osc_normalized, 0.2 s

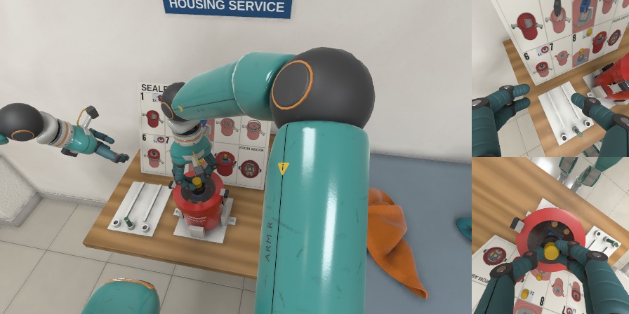R 465 -40 179, 0 1 -100, -50 87 1, 14, tips 0 -17 145, 12 15 146, -12 14 147. L 531 194 193, 49 -31 -82, -54 -84 -1, 60, tips 0 40 138, 12 -38 139, -12 -38 139. Base. Camera 77 -198 702, 67 10 -74, 12 -99 -3

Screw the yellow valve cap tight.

[0.000, 0.002, -0.001, -0.008, 0.007, -0.646, 0.99, 0.000, 0.000, 0.000, 0.000, 0.000, 0.000, 0.000, -0.007, 0.000, 0.000, 0.000, 0.000, 0.000, 0.000, 0.000, 0.04, 0.000, 0.000, 0.000, 0.000, 0.000, 0.000, 0.000, 0.000, 0.000, 0.000, 0.000, 0.000]
